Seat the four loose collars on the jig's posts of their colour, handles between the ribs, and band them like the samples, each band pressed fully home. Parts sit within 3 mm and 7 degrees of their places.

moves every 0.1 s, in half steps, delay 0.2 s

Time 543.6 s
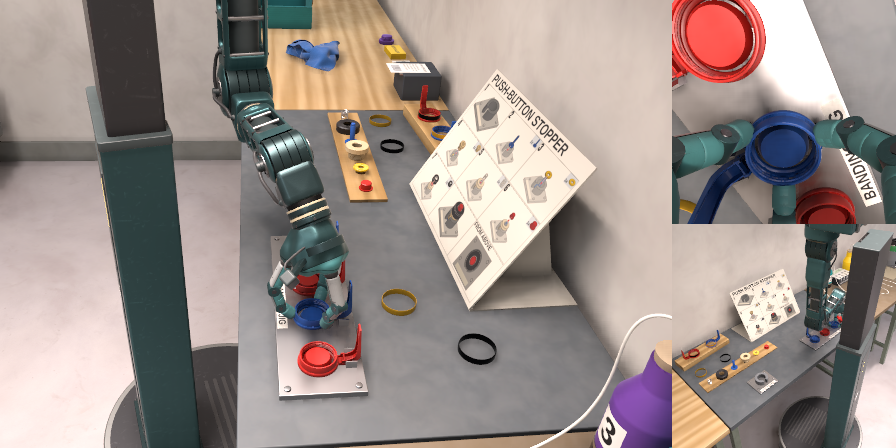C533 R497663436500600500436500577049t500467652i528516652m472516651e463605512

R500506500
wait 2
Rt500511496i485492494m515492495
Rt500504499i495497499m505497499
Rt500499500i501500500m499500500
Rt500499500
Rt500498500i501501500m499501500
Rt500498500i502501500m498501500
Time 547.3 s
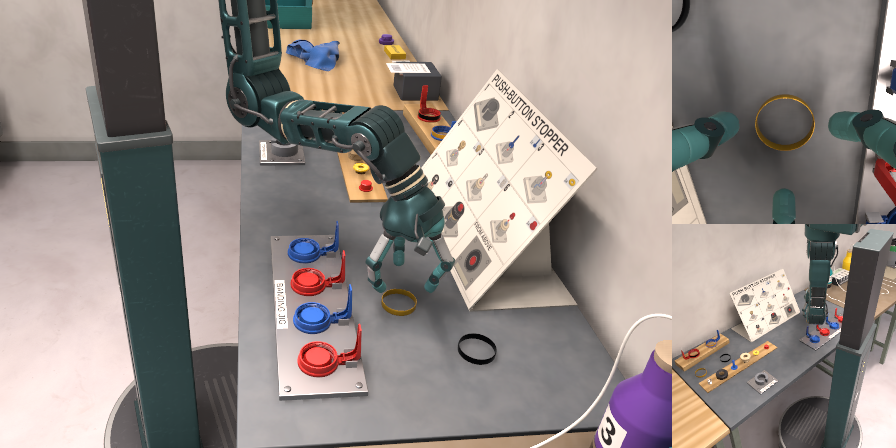C533 R533657451500600500410500544073t500455652i539522652m461523653e470605505

R499538501t500502501i498499501m503498500
R500526500t500505500i494496500m507496499
R500516500t500502500i499499500m502499500
hold
R500502500i502501500
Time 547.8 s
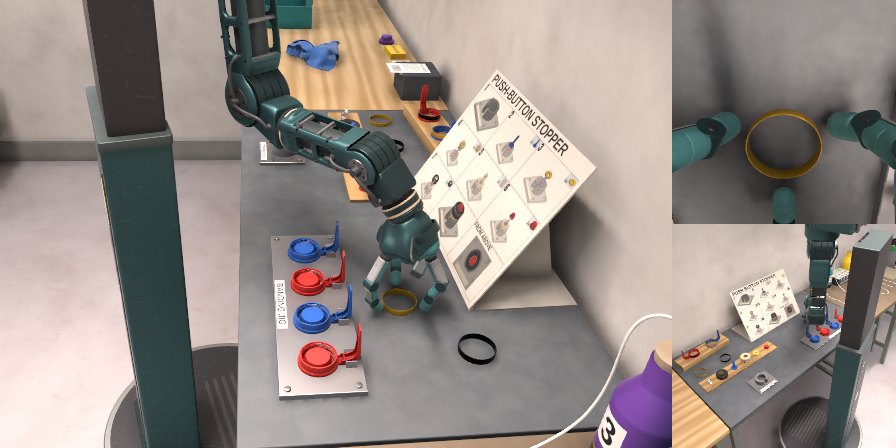C533 R533667452499600500410499544069t500457653i537521653m463521653e469605505

Rt500503500i497499500m502499500
Rt500509500i492495500m507496500
Rt500512500i490494500m510494500
Rt500511500i490494500m510494500
Rt500504499i493496498m507496498
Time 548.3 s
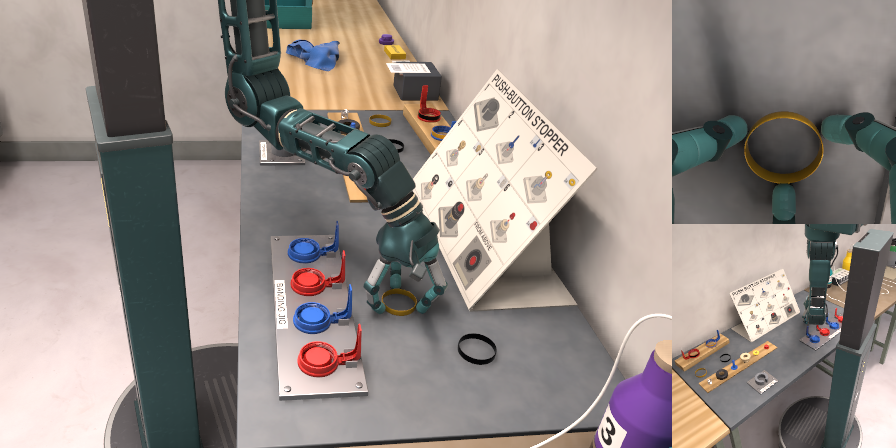C533 R533668452500600500410500544058t500463652i532519652m467519652e470605505

Rt500512495i483490493m518490493
Rt500520491i473485486m527484486
Rt500521491
Rt500520492i474485488m526485488
hold
hold
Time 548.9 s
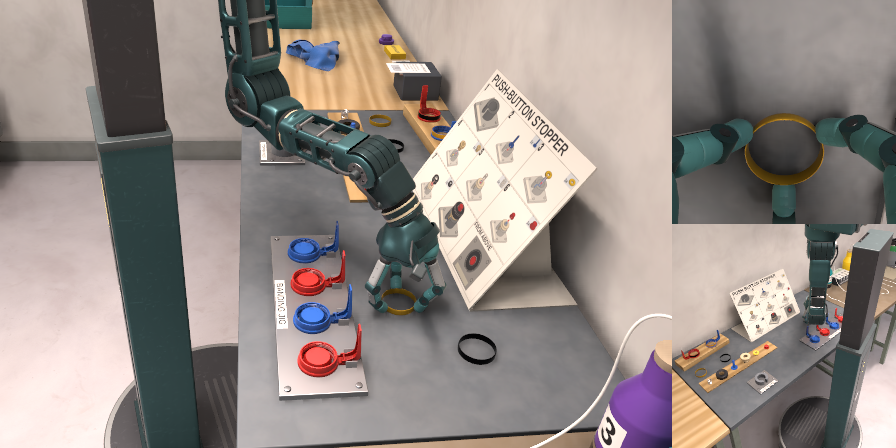C533 R533668452500600500410500544052t500466652i530517652m470517652e470605505

R500478500
R500452500
R501428499
R497420500
R490422496500502500500
R479434492500504500500
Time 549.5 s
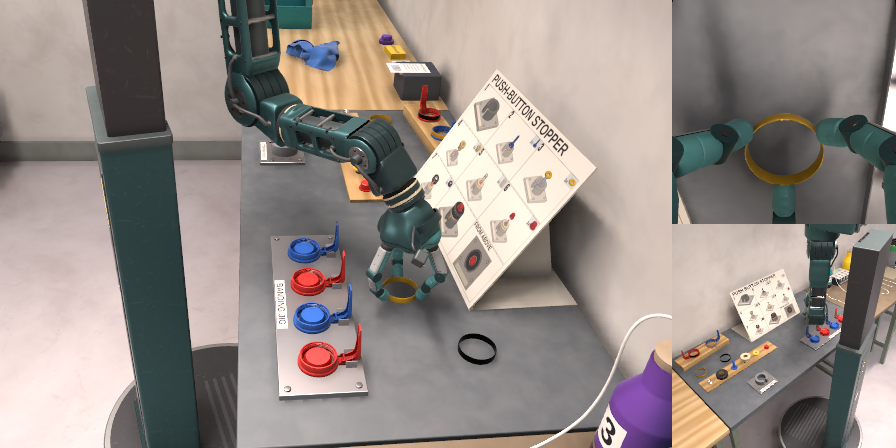C533 R533660452500600500410500544052t500466652i530517652m470517652e469605505

R461454485500510500500
R438472479500514500500
R414482469501522499500
R396488461503528497500
R391498455504532490500
